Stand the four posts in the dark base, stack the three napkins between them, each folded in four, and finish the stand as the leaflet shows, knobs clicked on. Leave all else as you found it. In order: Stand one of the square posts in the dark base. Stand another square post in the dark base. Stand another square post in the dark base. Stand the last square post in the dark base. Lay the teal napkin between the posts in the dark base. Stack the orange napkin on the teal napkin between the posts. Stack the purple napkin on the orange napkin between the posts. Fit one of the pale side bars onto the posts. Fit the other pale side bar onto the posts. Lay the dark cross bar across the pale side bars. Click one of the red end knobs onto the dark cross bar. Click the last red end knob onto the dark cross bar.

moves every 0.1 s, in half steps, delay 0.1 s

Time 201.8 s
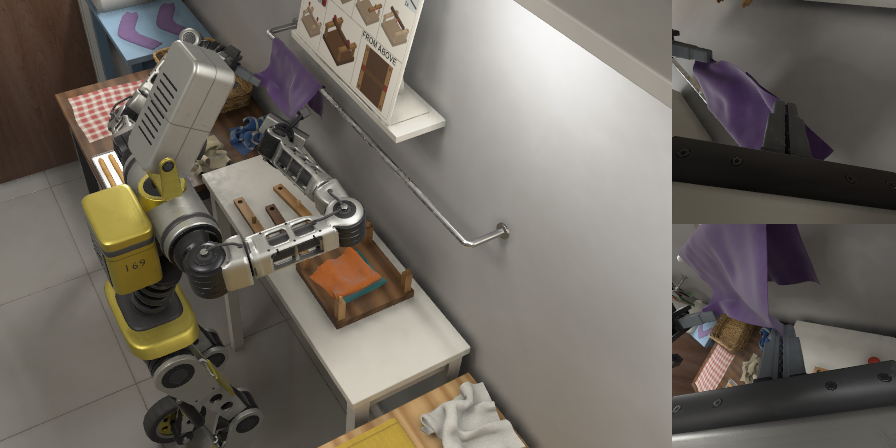C543 R483789648517541589584541465001e515771540 L459788693584541465517541590002e369809674

R480454469491500517500 L478456471492500515500
R479450467492500515500 L478450469492500515500
R479450465492500515500 L481448467492502515500
R483448463491500517500 L483448467491502517500
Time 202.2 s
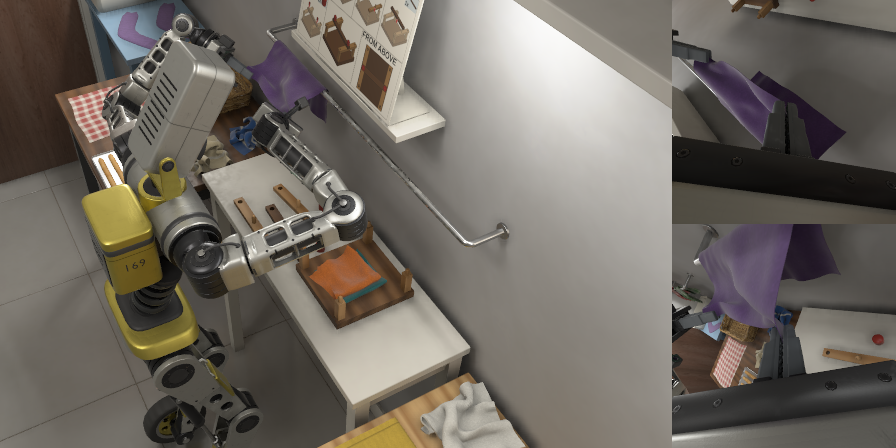C543 R479778641512548587579548462001e515764537 L454778686579549463511548587002e366801676

R485450463490500517500 L484450467490500517500
R487452464490500515500 L484452467490500515500
R491454464492500513500 L489454466492500513500
R493454465494500511500e497474475 L493454465494500511500
